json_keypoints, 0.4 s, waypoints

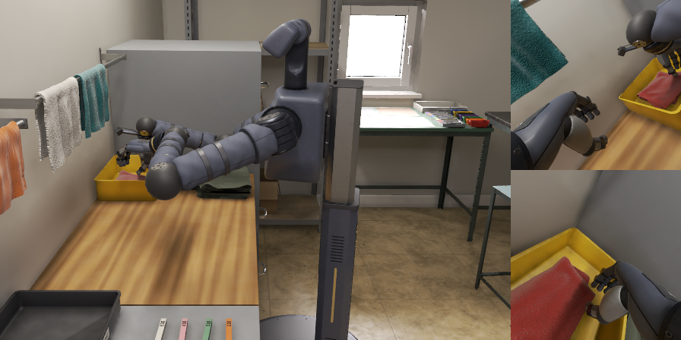R 681 -228 75, 5 2 -100, 35 -94 0, 30, tips 15 24 124, 21 69 125, 4 70 125, -13 70 121, -27 72 110. L 574 80 187, 46 -9 -89, -87 18 -46, 40, tips 15 -19 124, 21 -74 125, 4 -74 125, -13 -74 122, -27 -77 110. Base. Camera -159 1534 731, 20 -92 -33, -98 -22 1
{"right": {"points": [674.5, -230.1, 194.7, 672.1, -204.3, 74.9, 689.5, -251.4, 74.9], "thumb": [15.3, 24.5, 124.1], "index": [21.0, 69.3, 125.4], "middle": [4.0, 70.0, 125.3], "ring": [-12.7, 70.4, 121.5], "little": [-27.1, 72.4, 109.6]}, "left": {"points": [519.7, 90.7, 293.3, 548.5, 85.4, 173.1, 600.5, 74.7, 201.0], "thumb": [14.9, -19.4, 124.3], "index": [21.3, -74.5, 125.1], "middle": [4.1, -74.2, 125.1], "ring": [-12.7, -74.4, 122.1], "little": [-27.3, -76.8, 109.6]}, "base": [0.0, 0.0, 0.000]}

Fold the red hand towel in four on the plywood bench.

{"right": {"points": [667.2, -231.3, 147.3, 665.3, -205.4, 27.5, 682.0, -252.8, 27.5], "thumb": [15.2, 24.7, 124.1], "index": [21.0, 69.5, 125.4], "middle": [4.1, 70.1, 125.2], "ring": [-12.7, 70.7, 121.5], "little": [-27.1, 72.6, 109.6]}, "left": {"points": [519.5, 90.5, 293.6, 548.2, 85.2, 173.4, 600.4, 74.5, 201.3], "thumb": [15.1, -19.4, 124.3], "index": [21.2, -73.7, 125.1], "middle": [4.2, -74.1, 125.1], "ring": [-12.6, -74.1, 122.0], "little": [-27.3, -77.0, 109.6]}, "base": [0.1, 0.0, 0.000]}
